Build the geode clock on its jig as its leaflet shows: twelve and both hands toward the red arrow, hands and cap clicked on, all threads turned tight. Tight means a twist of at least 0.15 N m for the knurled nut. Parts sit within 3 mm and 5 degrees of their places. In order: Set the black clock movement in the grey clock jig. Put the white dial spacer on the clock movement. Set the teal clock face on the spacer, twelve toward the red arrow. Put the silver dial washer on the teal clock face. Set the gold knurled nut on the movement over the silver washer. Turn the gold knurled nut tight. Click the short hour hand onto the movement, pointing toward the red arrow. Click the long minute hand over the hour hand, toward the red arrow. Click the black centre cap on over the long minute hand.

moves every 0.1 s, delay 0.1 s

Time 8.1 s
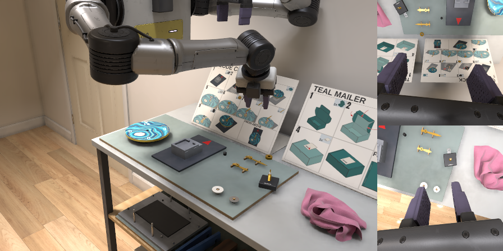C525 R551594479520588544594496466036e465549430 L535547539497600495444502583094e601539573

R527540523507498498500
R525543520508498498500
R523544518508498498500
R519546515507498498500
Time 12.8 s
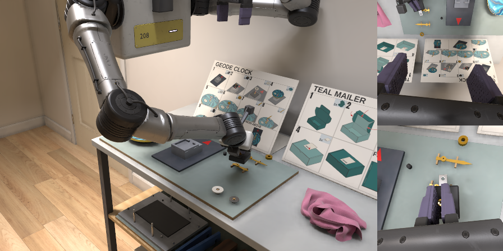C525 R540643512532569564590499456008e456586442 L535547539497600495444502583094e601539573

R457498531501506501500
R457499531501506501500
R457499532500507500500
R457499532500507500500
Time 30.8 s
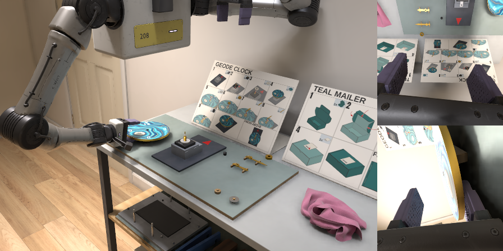C525 R449654568571519568486598487050e387607471 L535547539497600495444502583094e601539573

R501500500500500500460
R500500500500500500463
hold
hold
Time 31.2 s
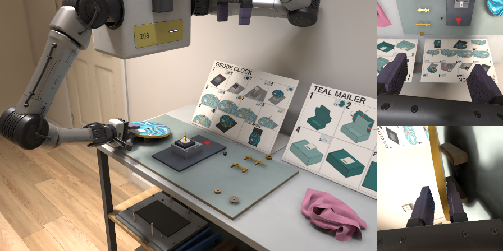C525 R450654568571519568486598487014e387607471 L535547539497600495444502583094e601539573

hold
hold
hold
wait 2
R501490499501502499500
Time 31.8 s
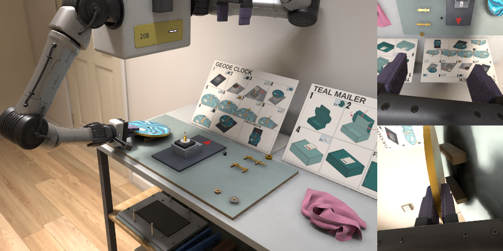C525 R449655568571520568486598486008e387607471 L535547539497600495444502583094e601539573

R502480499501504499500
R505472496502510498500
R510469492503516497500
R516471487503519496500
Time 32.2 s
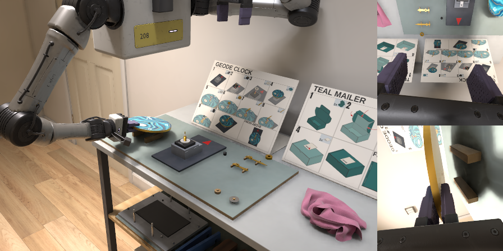C525 R451646567578518560486598489008e378603475 L535547539497600495444502583094e601539573

R522476483502520496500
R526482479502520495500
R528487478502519495500
R530491477501519495500
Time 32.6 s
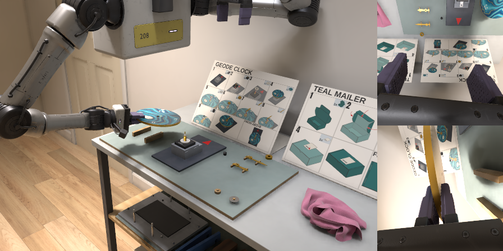C525 R461637559593512536489599496008e373603481 L535547539497600495444502583094e601539573

R530495477501519496500
R529497477501519496500
R529499476501519495500
R528502477500519495500
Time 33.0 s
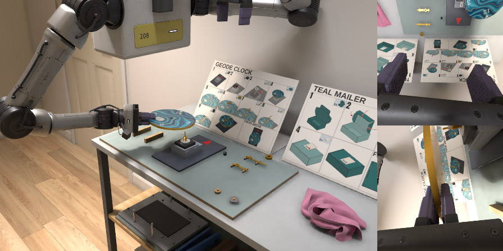C525 R473635549599506509494600499008e375608489 L535547539497600495444502583094e601539573

R525505479500518496500
R517508486500514497500
R509510492500509497500
R503507497500505498500
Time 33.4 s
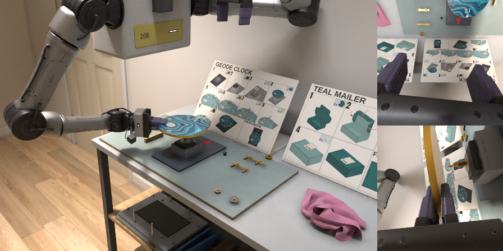C525 R482638542599501485499600500008e379613497 L535547539497600495444502583094e601539573

R501502498
hold
hold
hold
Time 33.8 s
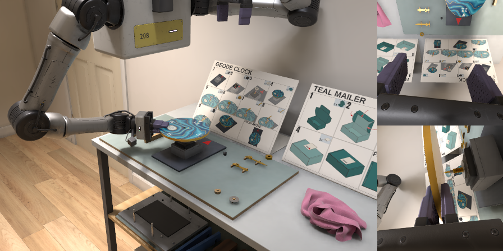C525 R482639541598501482499600501008e379613497 L535547539497600495444502583094e601539573

R500500500499500499500
R501502500
R502504500
R502505500500501499500
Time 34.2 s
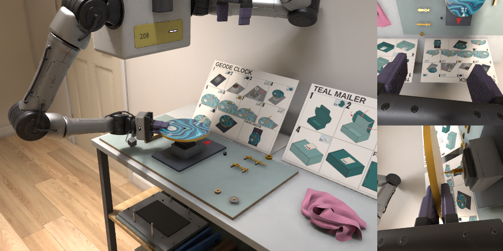C525 R483640541598500482500600500008e380613498 L535547539497600495444502583094e601539573

R500505500
R500505500
R500505500
R500506500
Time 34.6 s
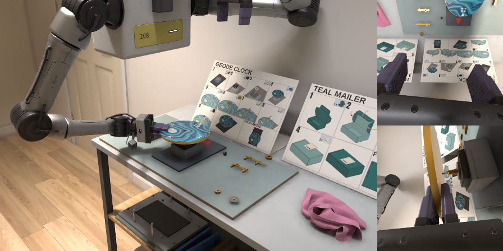C525 R483643541598500482500600500008e381614498 L535547539497600495444502583094e601539573

R500506500
R500505500
R500505500
R500505500
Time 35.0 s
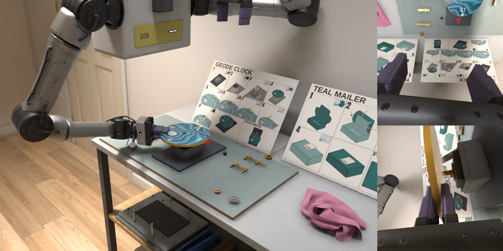C525 R483645541598500482500600500008e382615498 L535547539497600495444502583094e601539573

R500505500
R501505500
R500506500
R500506500
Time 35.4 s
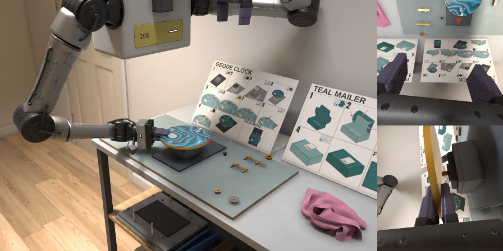C525 R483648541598500481500600500008e383615498 L535547539497600495444502583094e601539573

R500505500
R500505500
R500504500
hold
